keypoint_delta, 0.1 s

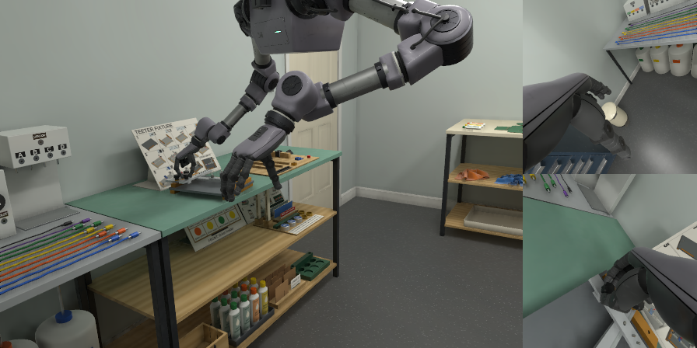R -340 460 1759, 1 100 -1, -100 1 -1, 18, tips 15 31 124, 22 64 125, 5 64 125, -12 43 55, -28 40 51. L -30 263 865, 0 100 0, 91 0 41, 96, tips 15 12 123, 26 -105 124, 5 -106 125, -16 -106 122, -40 -102 103. Base. Camera 541, -1 26 97, 100 4 0

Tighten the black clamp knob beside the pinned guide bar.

R500500498483500493515500509t502511497i499494498m500493497r500499501l500500500 L500500500 B500500500
